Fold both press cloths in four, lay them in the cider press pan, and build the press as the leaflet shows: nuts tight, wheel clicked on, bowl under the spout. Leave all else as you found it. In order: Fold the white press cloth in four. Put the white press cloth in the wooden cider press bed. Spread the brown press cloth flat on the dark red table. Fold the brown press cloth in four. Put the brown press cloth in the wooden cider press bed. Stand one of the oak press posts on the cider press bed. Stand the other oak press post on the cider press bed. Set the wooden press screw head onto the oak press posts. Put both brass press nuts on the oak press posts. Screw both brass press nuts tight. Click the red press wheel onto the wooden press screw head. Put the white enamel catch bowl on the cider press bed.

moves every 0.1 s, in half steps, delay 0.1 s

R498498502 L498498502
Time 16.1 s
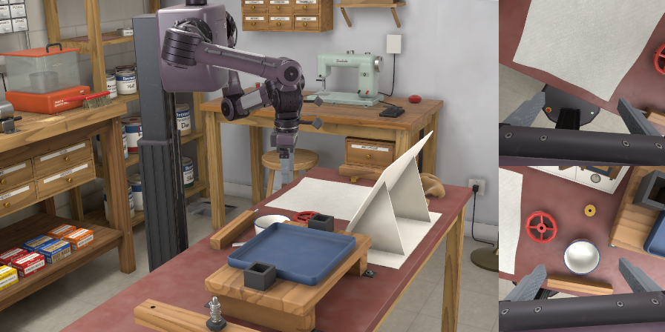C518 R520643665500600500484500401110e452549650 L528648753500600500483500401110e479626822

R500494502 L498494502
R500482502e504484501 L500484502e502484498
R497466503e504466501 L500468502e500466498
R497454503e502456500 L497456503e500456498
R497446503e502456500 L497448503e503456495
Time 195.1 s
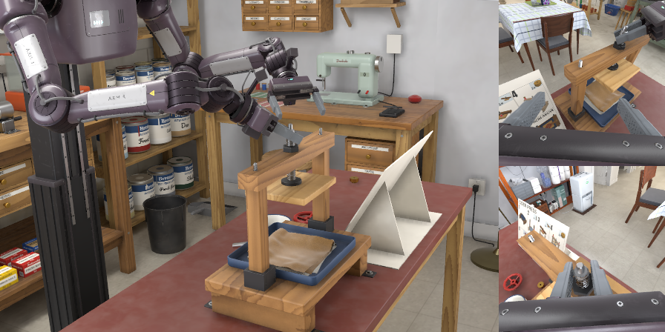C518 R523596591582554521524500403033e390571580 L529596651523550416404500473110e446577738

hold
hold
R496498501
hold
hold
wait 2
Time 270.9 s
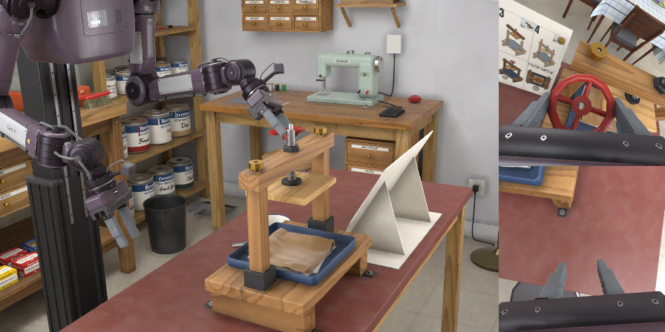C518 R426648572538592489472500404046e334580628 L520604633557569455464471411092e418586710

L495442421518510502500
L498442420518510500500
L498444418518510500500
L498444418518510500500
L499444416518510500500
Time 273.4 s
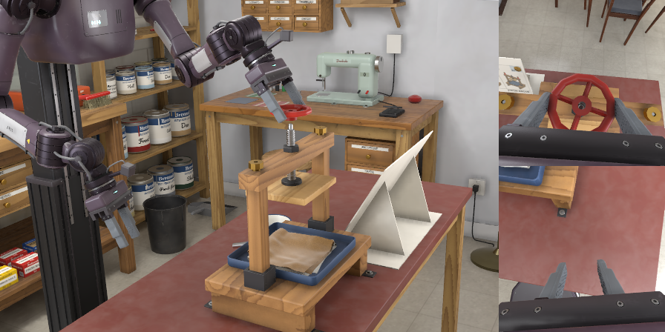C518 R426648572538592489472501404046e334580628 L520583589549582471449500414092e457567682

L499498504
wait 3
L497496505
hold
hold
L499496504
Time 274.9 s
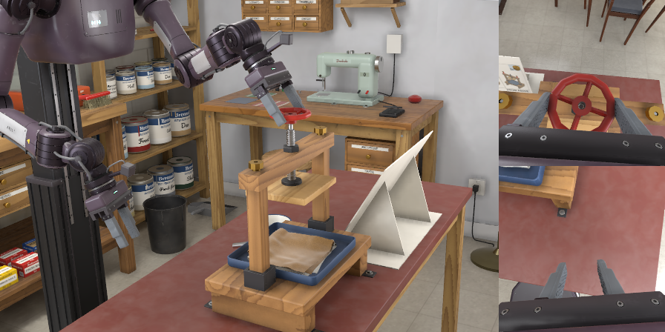C518 R426648572538592489472500404046e334580628 L520585589549582471449500414092e456567682

L499510504
L499508504
L499508504
L499508504
hold
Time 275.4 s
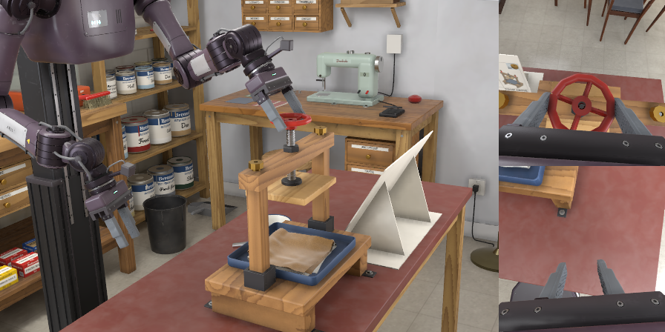C518 R426648572538592489472500404046e334580628 L520588589549583471449500414092e455568683

hold
hold
L499508504
L499516504
L499522504
L499528504
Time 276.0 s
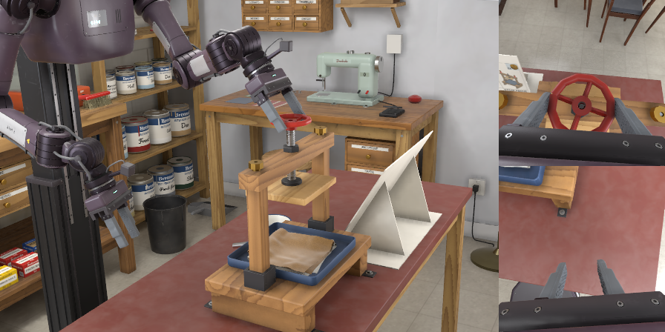C518 R426648572538592489472500404046e334580628 L520588589550582471450500414092e455568683

L499532504
L499536504
hold
L499536504
hold
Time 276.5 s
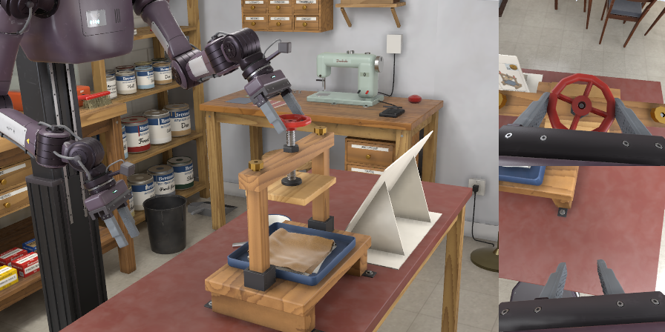C518 R425648572538592489472500404046e334580627 L520589589551581470450499414092e455568683

hold
L499528504
L499520504
L499514504
L499506504503500503500
L499500504
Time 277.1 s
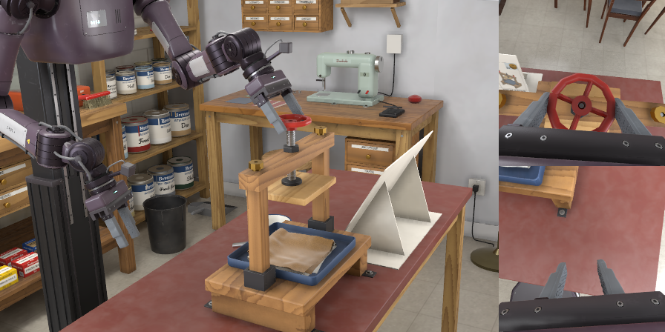C518 R426648572538592489472500404046e334580628 L520589589550582470450499414091e455569683

L499494504
L497492503
hold
hold
L497496505500500500500
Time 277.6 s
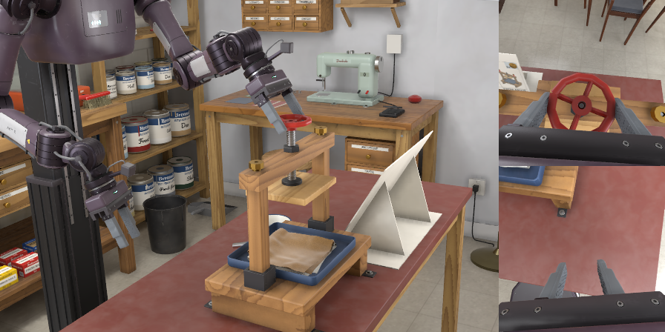C518 R426648572538592489472500404046e334580628 L520589589549582471450499413091e455569683

hold
hold
hold
L499496504500500500515
hold
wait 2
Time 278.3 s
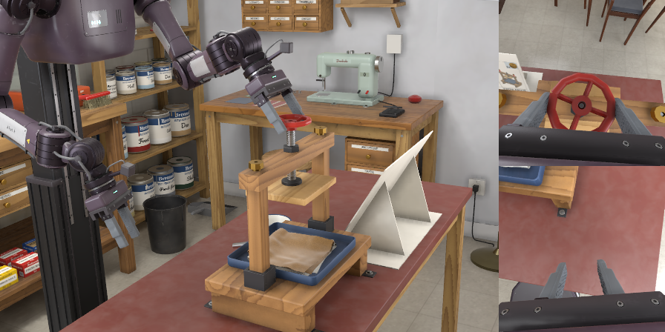C518 R426648572538592489472501404046e334580628 L520589589549582471450499413098e455569683

hold
hold
hold
L497500503
hold
hold
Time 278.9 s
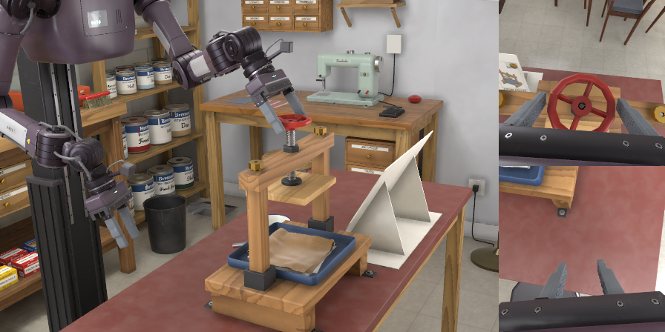C518 R426648572538592489472500404046e334580628 L520589589549582471450499413106e455569683

L490460510
L477428519502502500493
L464434539500508498500
L456460560500514498484
L445482578500520500500
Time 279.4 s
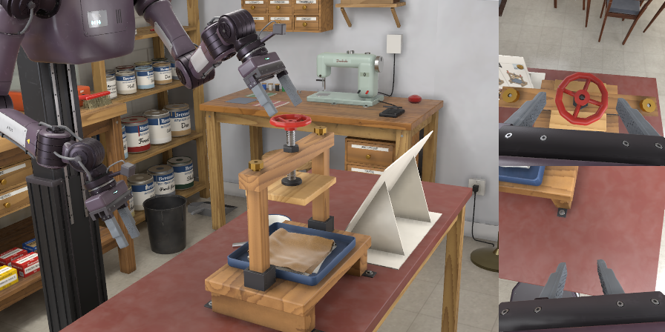C518 R426648572538592489472501404046e334580628 L516578593549582470447500415106e457569686

L441494587498526500484
L441502589498526500500
L445510588500526500490
L455522582500526500500
L462532577500524500497
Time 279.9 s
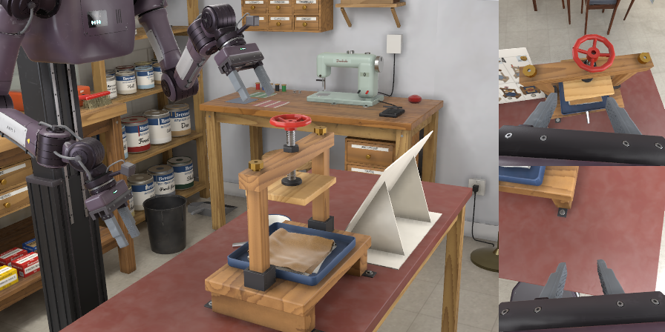C518 R426648572538592489472500404046e334580628 L500576615541581458429499429071e441582703

L475546574502506500500
L490560572502486502496
L503574566502478502500
L510584562503478503496
L515590561503478503500
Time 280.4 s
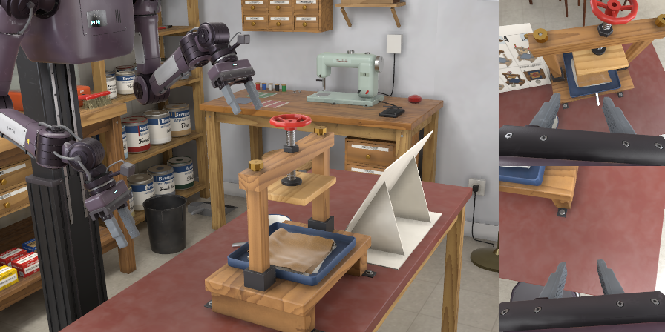C518 R426648572538592489472501404046e334580628 L495591635540582458429499430064e420586718

L518592557502478502496
L516594555502478502500
L516594555502478502496
L518592555503478503500
L518594555503478503496
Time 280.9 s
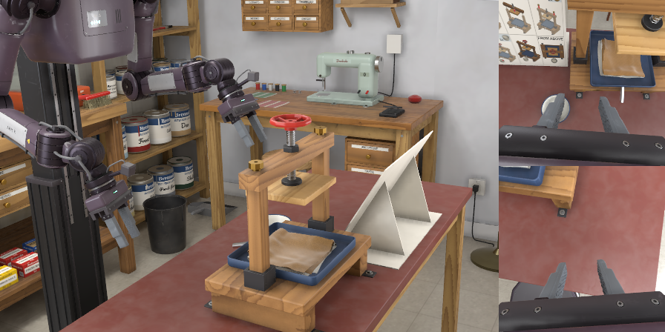C518 R426648572538592489472500404046e334580628 L500617650545584469445498416052e409585726

L518594555502478502500
L516592557502478502496
L516592557502478502500
L516594555503478503496
L516592555503478503500
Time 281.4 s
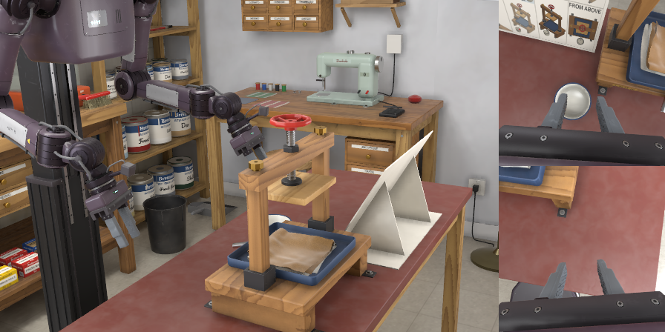C518 R426648572538592489472500404046e334580628 L505643666547586481464499407044e405584725

L516592555502478502497
L516592555502478502500
L515586551502480502500
L507550532502488500500
L499514512
